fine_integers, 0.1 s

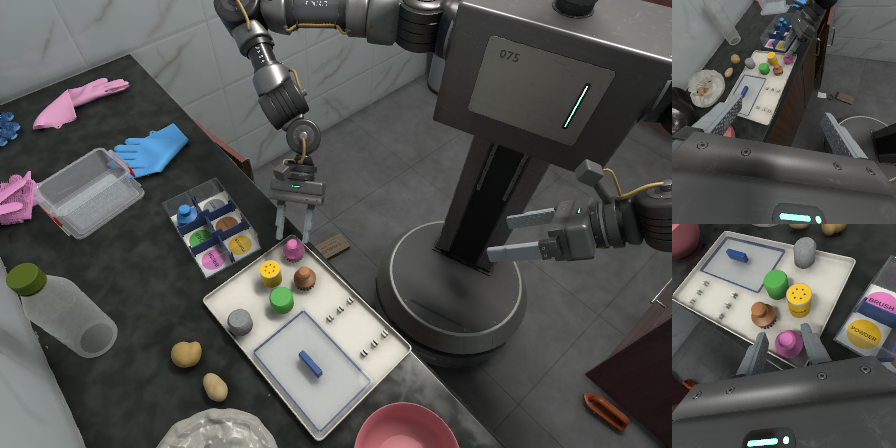R 491 -322 72, 69 26 -67, 36 -93 0, 46. L 434 61 283, 18 -78 -59, -92 7 -38, 110. Camera 896 26 848, -50 -30 -81, -51 86 0
49075,-32212,7242,-27044,-4992,-11936,4618,43361,6075,28313,15306,-19974,11566,11000

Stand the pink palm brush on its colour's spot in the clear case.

49088,-32216,5725,-27046,-4984,-11939,4618,43352,6089,28326,15304,-19972,11573,11000
